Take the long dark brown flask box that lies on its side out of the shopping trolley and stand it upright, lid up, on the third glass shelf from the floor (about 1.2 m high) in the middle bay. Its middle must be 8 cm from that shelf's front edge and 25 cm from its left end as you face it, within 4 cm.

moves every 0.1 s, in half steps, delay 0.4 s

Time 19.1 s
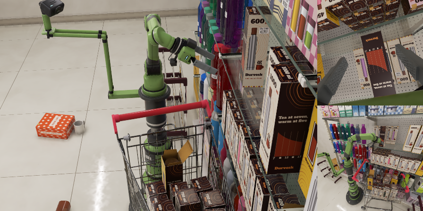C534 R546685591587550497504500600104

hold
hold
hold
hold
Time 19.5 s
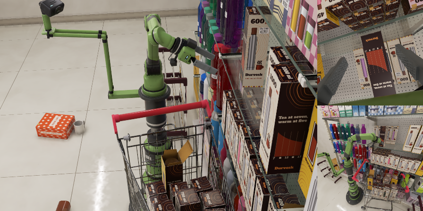C534 R546685591587550497504500600104

hold
hold
hold
hold
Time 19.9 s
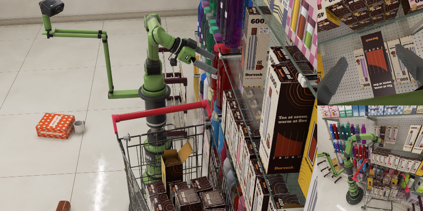C534 R546685591587550497504500600104

done
